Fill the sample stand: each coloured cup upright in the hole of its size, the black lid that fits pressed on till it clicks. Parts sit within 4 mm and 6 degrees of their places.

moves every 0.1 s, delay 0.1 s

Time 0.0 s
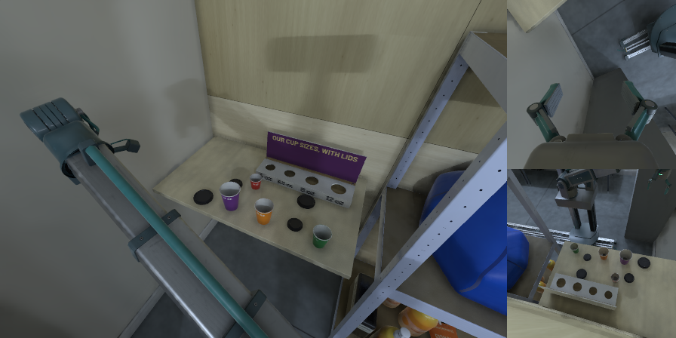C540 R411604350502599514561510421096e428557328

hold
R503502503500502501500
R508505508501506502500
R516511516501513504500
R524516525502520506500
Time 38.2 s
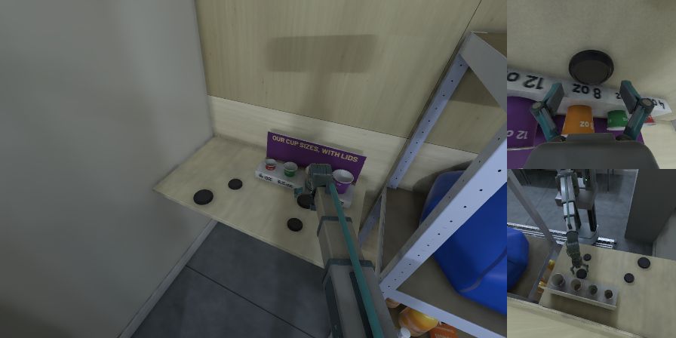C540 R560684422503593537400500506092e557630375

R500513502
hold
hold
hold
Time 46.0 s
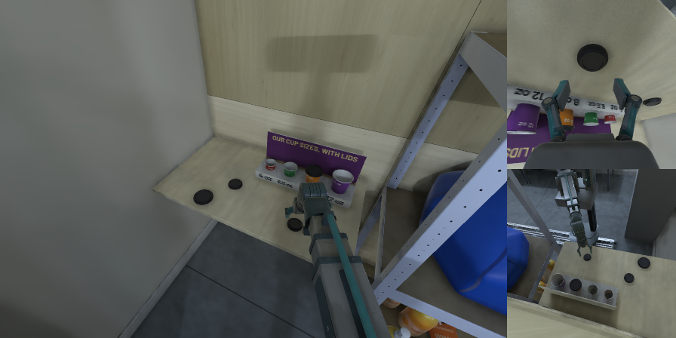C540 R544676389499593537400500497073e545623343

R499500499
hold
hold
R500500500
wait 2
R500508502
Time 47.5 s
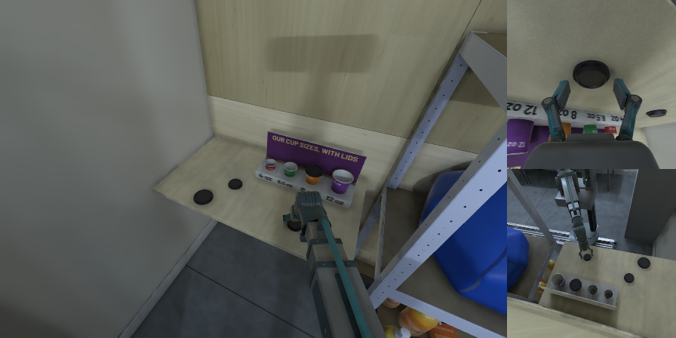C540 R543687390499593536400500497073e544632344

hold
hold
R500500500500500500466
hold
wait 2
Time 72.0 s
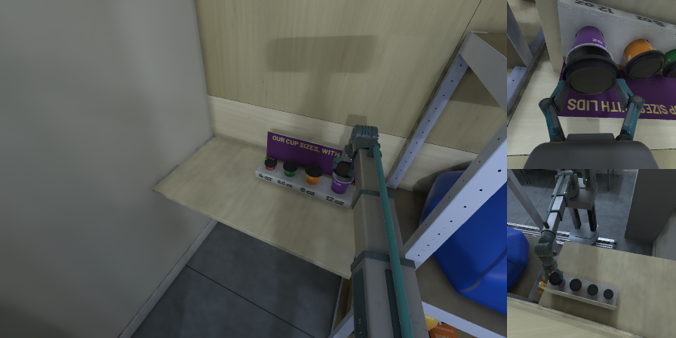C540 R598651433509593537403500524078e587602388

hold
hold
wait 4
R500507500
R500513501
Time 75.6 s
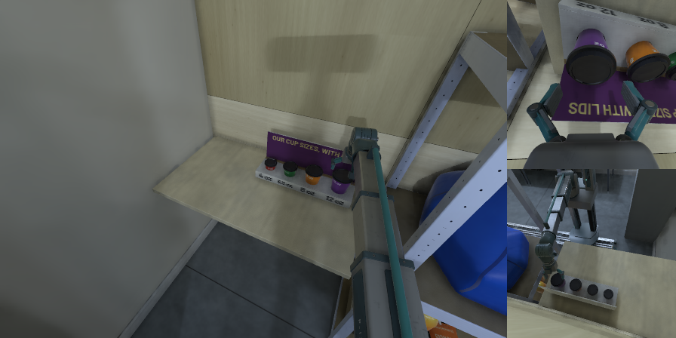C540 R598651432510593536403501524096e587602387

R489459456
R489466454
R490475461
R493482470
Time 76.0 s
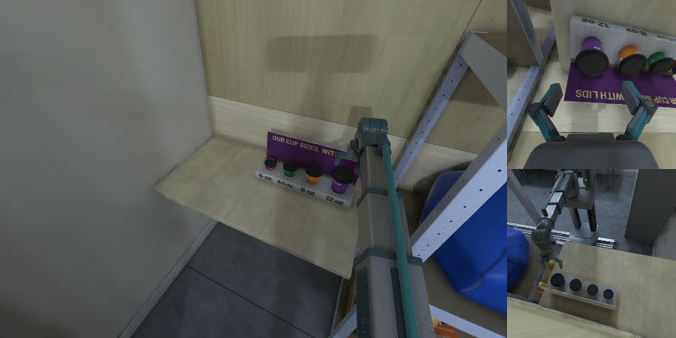C540 R595637420510593536403501524096e584590375

R496490482
R498495491
hold
hold
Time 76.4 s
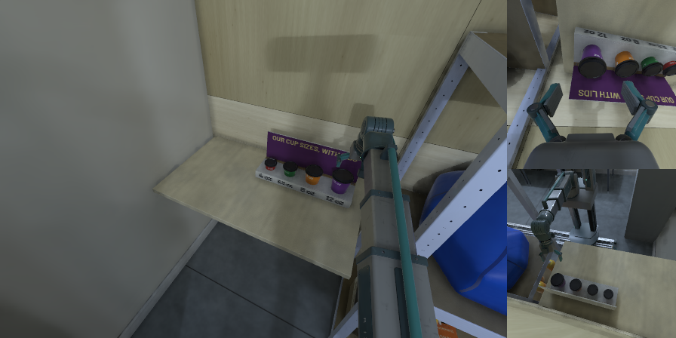C540 R594632412510593536403501524096e582586368

hold
hold
hold
hold
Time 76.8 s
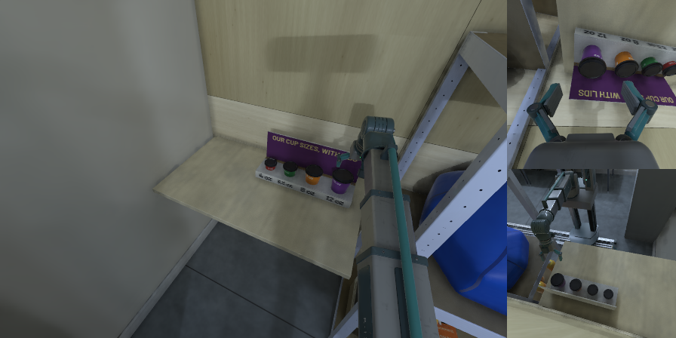C540 R593632412510593536403501524096e582586368

hold
hold
hold
hold
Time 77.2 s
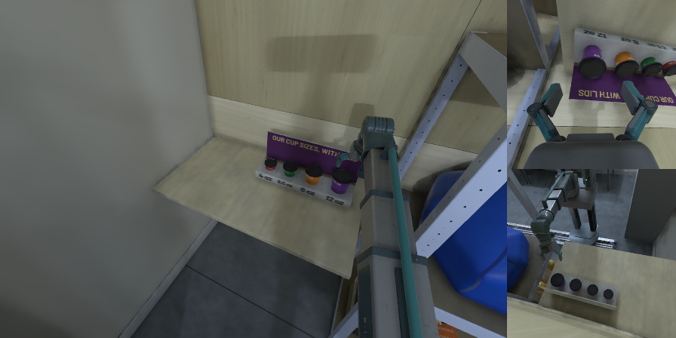C540 R593632412510593536403501524096e582586368

done
